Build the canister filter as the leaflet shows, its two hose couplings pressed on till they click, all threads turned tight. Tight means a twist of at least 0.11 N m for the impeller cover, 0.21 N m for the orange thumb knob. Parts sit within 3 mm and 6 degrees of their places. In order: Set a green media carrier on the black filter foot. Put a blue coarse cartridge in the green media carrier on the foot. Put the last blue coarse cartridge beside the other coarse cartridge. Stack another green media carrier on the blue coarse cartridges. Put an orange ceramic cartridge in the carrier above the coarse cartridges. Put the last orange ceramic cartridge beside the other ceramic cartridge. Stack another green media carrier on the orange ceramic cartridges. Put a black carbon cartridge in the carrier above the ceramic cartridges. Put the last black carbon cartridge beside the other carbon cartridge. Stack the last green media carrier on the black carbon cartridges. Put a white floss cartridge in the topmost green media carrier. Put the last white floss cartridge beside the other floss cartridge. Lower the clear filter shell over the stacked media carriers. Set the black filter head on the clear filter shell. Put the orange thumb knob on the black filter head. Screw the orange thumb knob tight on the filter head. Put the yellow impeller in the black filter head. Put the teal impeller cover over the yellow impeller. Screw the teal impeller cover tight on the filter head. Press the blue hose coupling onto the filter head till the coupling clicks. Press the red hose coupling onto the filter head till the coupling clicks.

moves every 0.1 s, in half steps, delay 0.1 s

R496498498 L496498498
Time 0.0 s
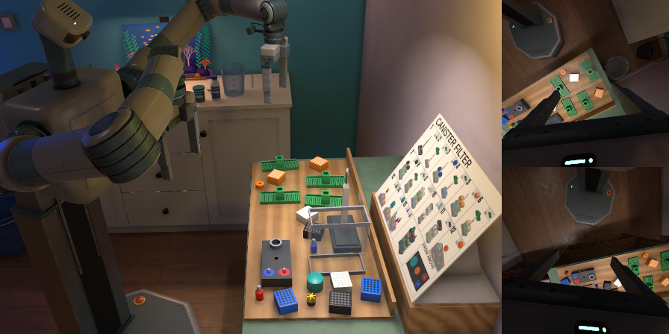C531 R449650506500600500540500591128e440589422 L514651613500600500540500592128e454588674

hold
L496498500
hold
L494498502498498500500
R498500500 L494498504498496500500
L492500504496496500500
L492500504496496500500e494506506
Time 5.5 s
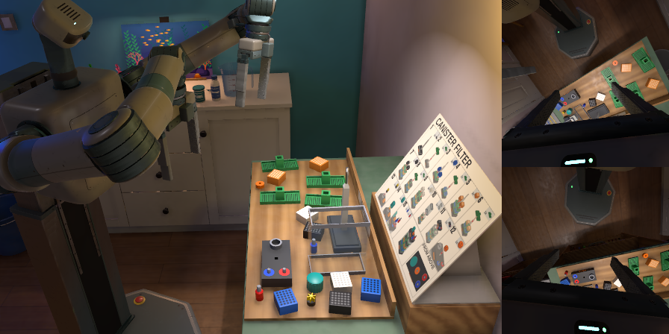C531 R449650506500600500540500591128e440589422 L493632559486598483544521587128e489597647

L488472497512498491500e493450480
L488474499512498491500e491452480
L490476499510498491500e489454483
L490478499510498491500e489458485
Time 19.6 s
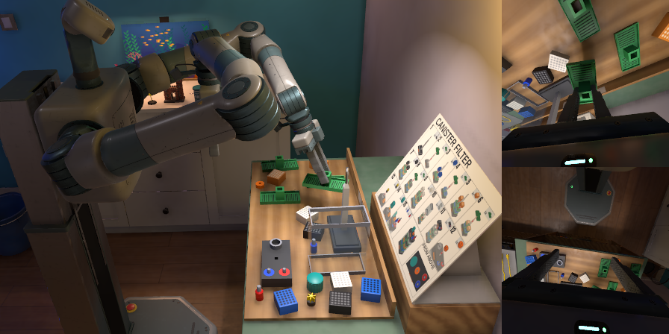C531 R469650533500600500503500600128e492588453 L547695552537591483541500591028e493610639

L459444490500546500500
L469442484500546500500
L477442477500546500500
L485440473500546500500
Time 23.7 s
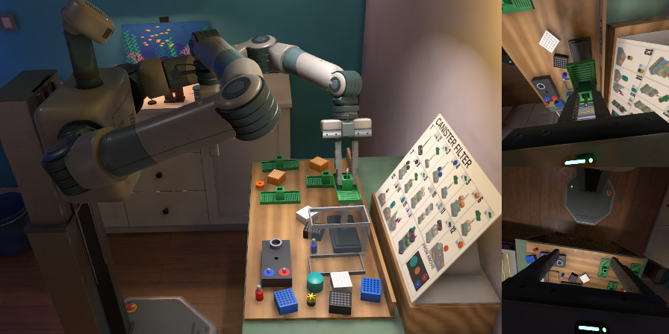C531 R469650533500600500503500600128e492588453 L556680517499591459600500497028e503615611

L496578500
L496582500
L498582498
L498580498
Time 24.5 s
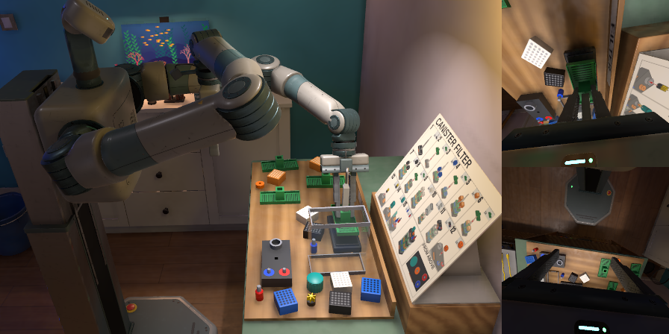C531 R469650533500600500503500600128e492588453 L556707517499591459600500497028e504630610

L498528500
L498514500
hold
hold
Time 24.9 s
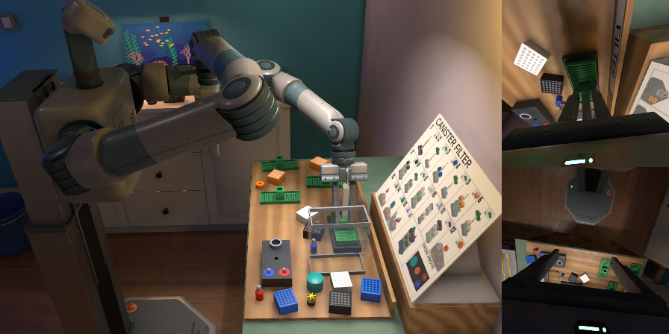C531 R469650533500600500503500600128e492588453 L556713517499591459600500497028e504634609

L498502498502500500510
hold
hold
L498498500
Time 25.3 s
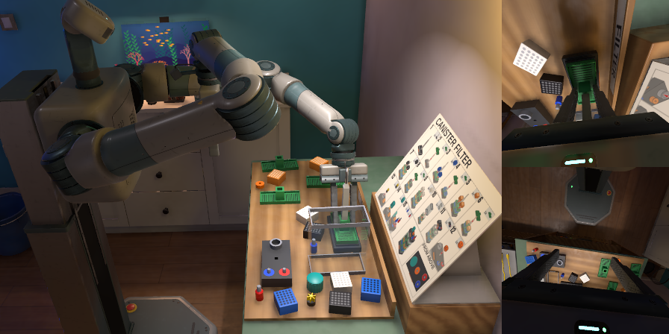C531 R469650533500600500503500600128e492588453 L556714517499592460600500497038e504634609

R498500498 L496496502
R503506488 L496484506
R509516476500498498492 L499468512
R520530455500496496500 L497446524
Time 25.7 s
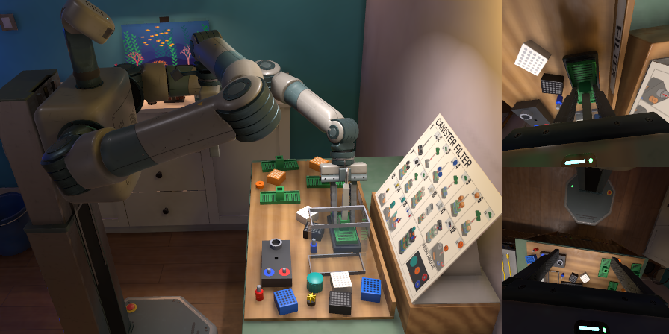C531 R470650532500600500503500600123e492589452 L556713518499592460600500497038e504634609

R529544436500494494494 L494432536e496460534
R540556416500492492500 L481428559506500500500
R545564406499490490493 L464434578512500499500
R549568397499490490500e472570383 L451438597516500499500
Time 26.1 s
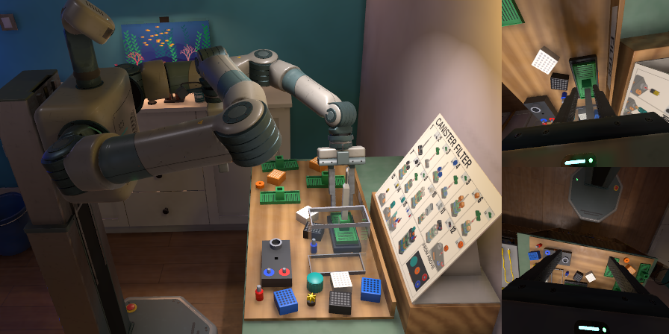C531 R476659521504600500499500600107e492596441 L554702525499592462600500498038e503627615

R549570395499490490493e462570382 L443442607518500501500
R549570395499490490500e454574382 L442442611520500501500
R551570397499490490493e446572387 L440442611520500501500
R551570397499490490500 L442440611522500501500
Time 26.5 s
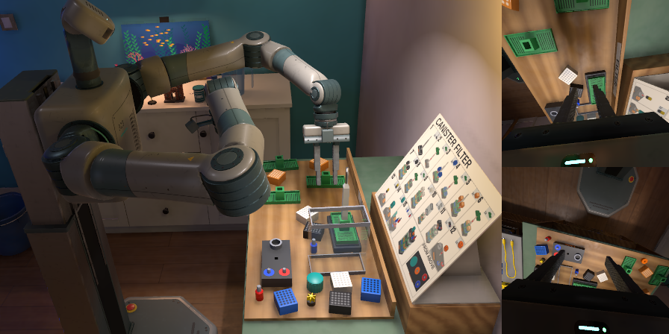C531 R485671503509600501493499600093e486608421 L545692543500596471600499498038e498616630

R551570397499490490493 L440442613522500501500e459444566
R549568397501490490500 L440440613522500501500e455448566
R551568397501490490493 L440440613520500501500e453450562
R551568397499490490500 L440440613520502503500e451454561
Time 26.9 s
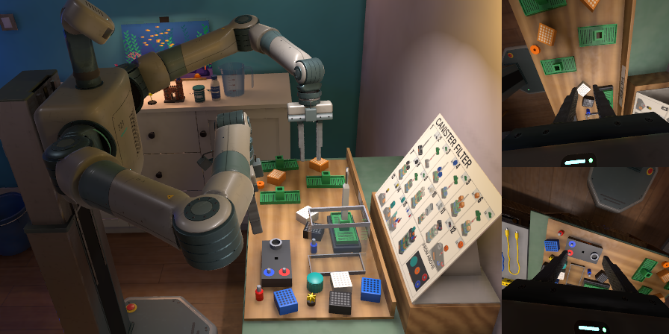C531 R494684485514599503486499599079e474620402 L535682562501599483600499498038e490606643

R551570397499490490493 L442442611520502503500e449458559
R551570397501490490500 L447446603520500501500e453464551
R549570399501492488495 L455454590518500501500e456470544
R543566410501492490500 L464464570514500501500
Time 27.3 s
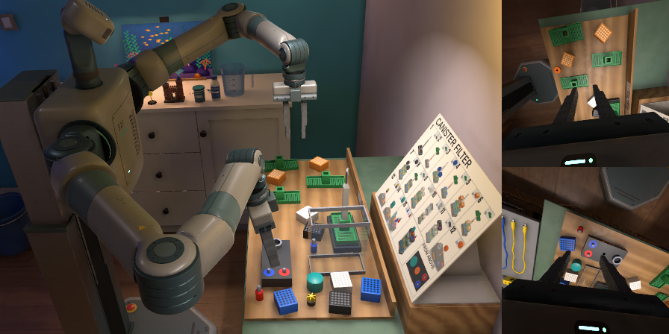C531 R503696467519598505480499598067e459628387 L526672581501600494600499498038e480598655

R536562426500494492500 L474474547510500501500
R524552453500496494500 L485486527
R513542475
R506524492
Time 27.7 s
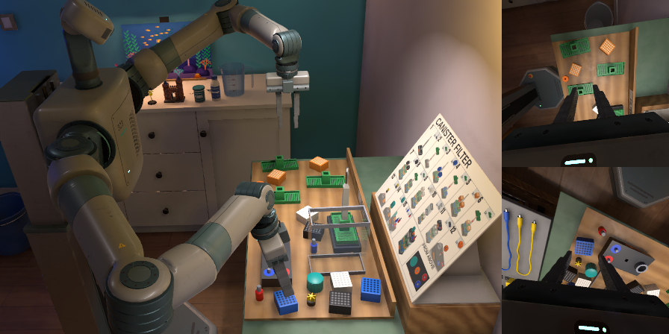C531 R509707455523597506477500597067e448634380 L522668589500600500600500498038e475595660

R500510498
hold
hold
R498498502
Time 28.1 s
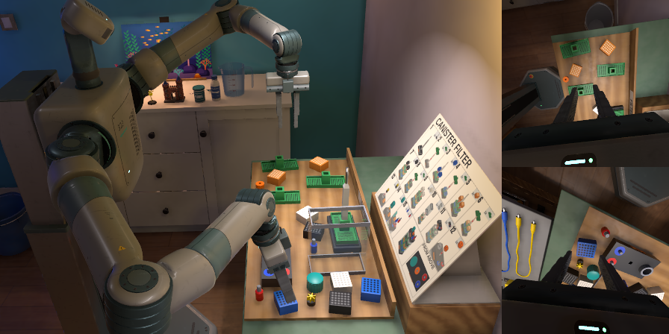C531 R510709454523597506477500597067e447635380 L522668589500600500600500498038e475595660

hold
R498498502 L498498502
R496496502
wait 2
R498498502
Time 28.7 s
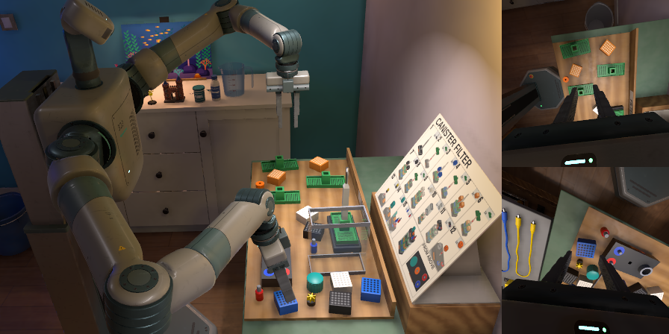C531 R509709454523597506477500597067e447635380 L522668589500600500600500498038e475595660

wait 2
R500510500
R500524500
R500542500
R500552500
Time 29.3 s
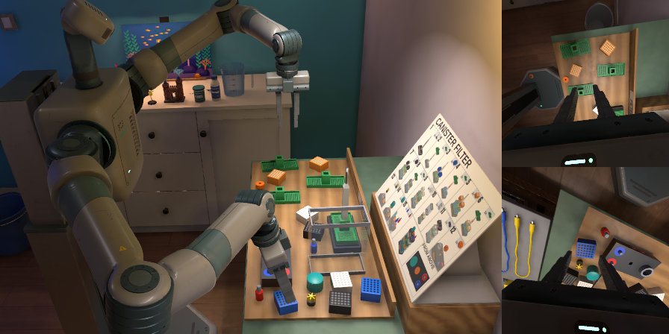C531 R510711454524597506477500597067e447636380 L522668589500600500600500498038e475595660

R500550500
R498540500
R498522500
hold
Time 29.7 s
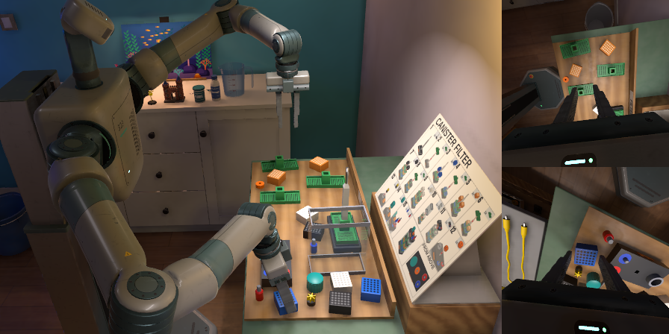C531 R510720454523597506477500597067e447640381 L522668589500600500600500498038e475595660

hold
R498498502500500500484
hold
hold
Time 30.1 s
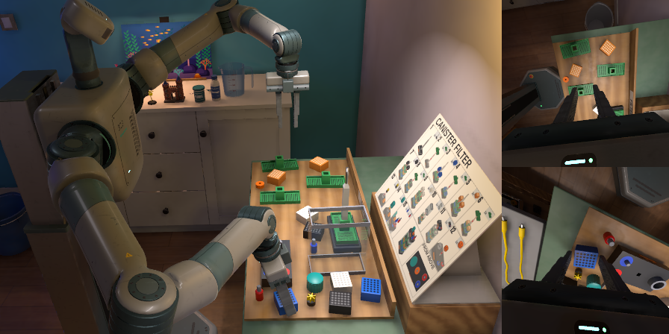C531 R510721454523597506477500597058e447641381 L522668589500600500600500498038e475595660

hold
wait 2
R498484500500500500497e504486500
R498466502
R498438506500502500500
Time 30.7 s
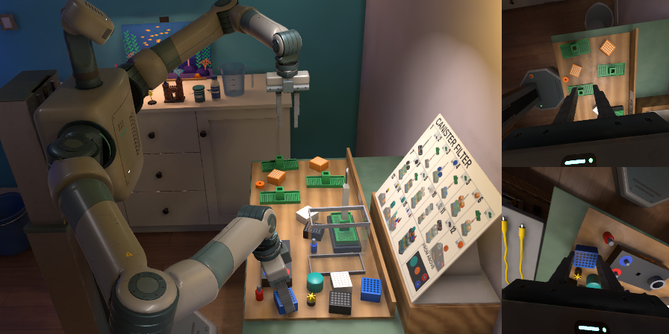C531 R510720454523597506477500597052e448640381 L522668589500600500600500498038e475595660

R499418518500508500500
R498404540500518500500
R499404566500528500500
R498422586500536500500
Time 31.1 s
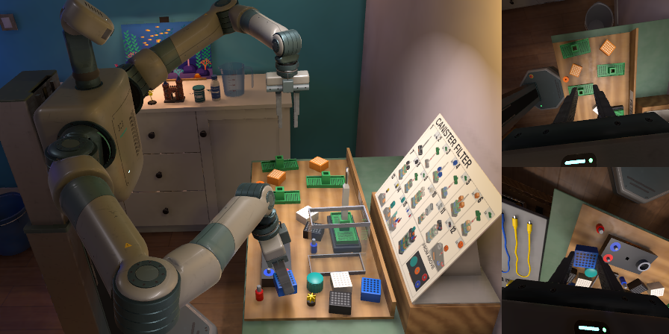C531 R510706459524597505483500599052e450635382 L522668589500600500600500498038e475595660

R499442598498542500500
R497466604498544500500
R497480606500546500500e608490605
R497490606500546500500
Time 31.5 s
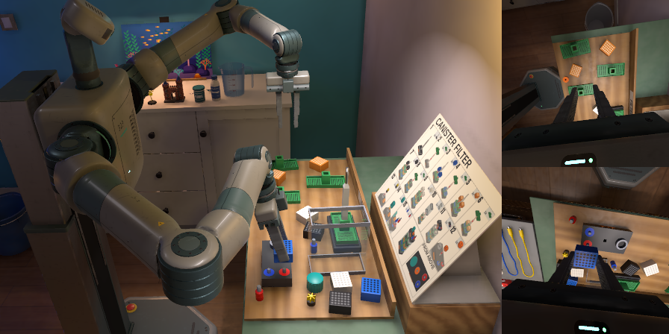C531 R510697475524597498508500600052e466631394 L522668589500600500600500498038e475595660

R497494606500546500500
R497498606500546500500
R497498606502546500500
R499498602502546500500
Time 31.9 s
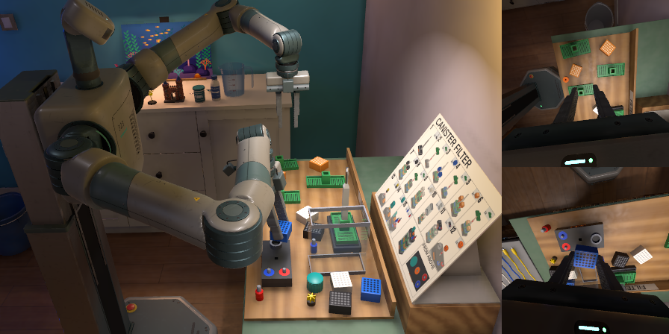C531 R510696494522597491536501593052e483631413 L522668589500600500600500498038e475595660

R503498600502546500500e558488621
R509500592500546498500e550472616
R518498585500546498500
R526498575500546498500
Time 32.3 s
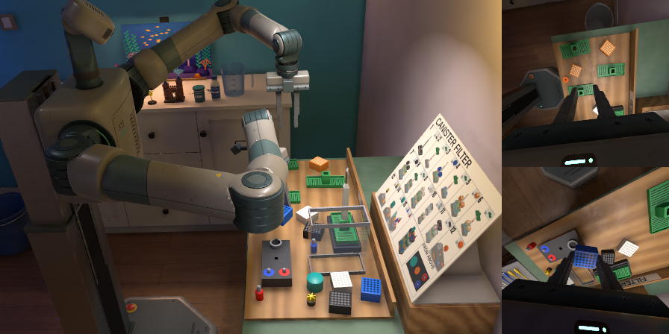C531 R511696511519597485560500580052e494629434 L522668589500600500600500498038e475595660

R535498566502546500500e525486587
R545498556502546500500e518472579
R555498547502546498500e516474571
R564498537502546498500
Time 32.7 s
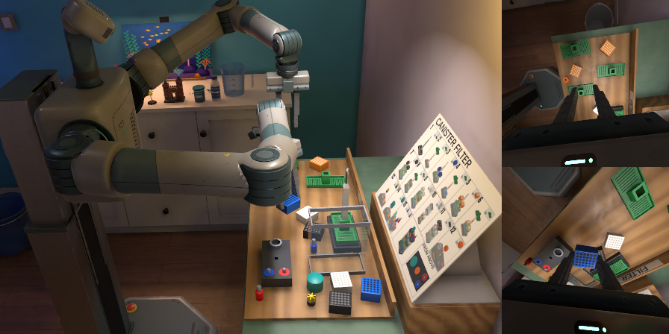C531 R518696523514597480580501560052e499626451 L522668589500600500600500498038e475595660

R576496528502546498500
R587500518502546500500
R595500511500546498500
R600500505500546498500
